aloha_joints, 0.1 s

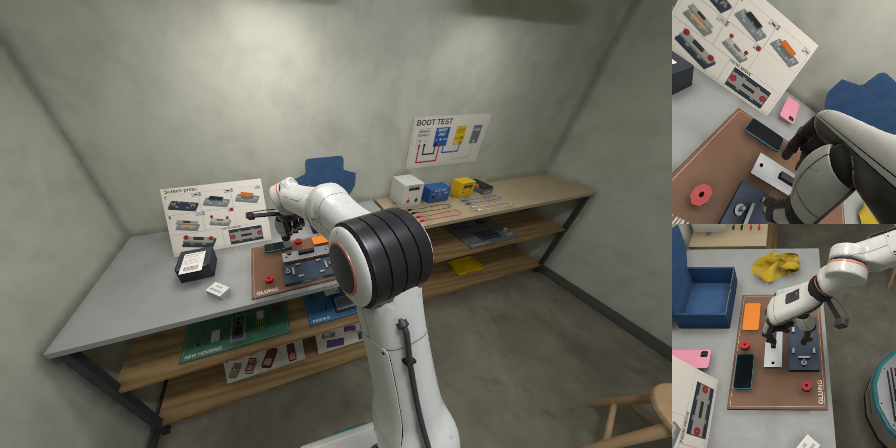R joints -13 20 89 -22 42 7, 732 148 139, -2 0 -100, 100 3 -2, 43, tips 21 21 177, 22 111 178, 8 62 106, -14 58 94, -30 56 85. Torso joints 391. Camera 28 135 677, 81 -21 -55, -25 -97 0
[-0.223, 0.345, 1.559, -0.388, 0.731, 0.130, 0.32, 0.021, 0.021, 0.177, 0.022, 0.111, 0.178, 0.008, 0.062, 0.106, -0.014, 0.058, 0.094, -0.030, 0.056, 0.085, 0.391]

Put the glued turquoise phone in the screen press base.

[-0.227, 0.464, 1.415, -0.385, 0.736, 0.120, 0.32, 0.021, 0.021, 0.177, 0.022, 0.111, 0.178, 0.008, 0.062, 0.106, -0.014, 0.058, 0.093, -0.030, 0.055, 0.085, 0.391]
